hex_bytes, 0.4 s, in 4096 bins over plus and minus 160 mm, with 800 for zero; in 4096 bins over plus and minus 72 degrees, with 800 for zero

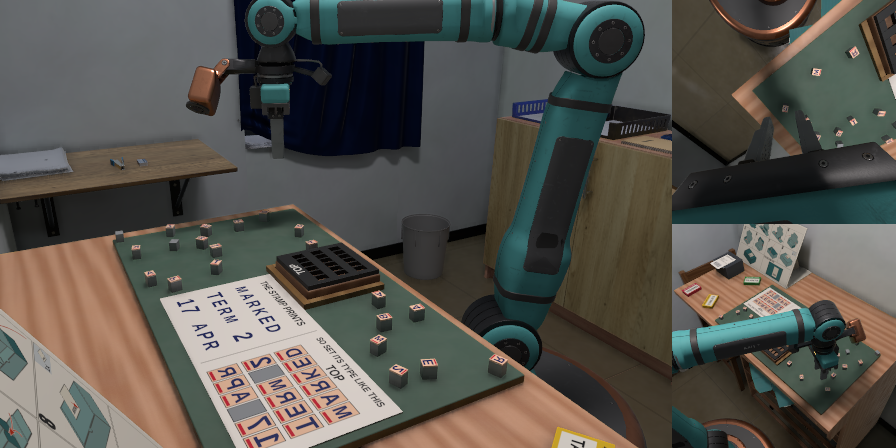R -107 251 1035, 0 100 1, 7 1 -100, 31. Camera 404, 0 36 93, 100 0 0

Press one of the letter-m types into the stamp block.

965A60A0E7FF7F394EB6F
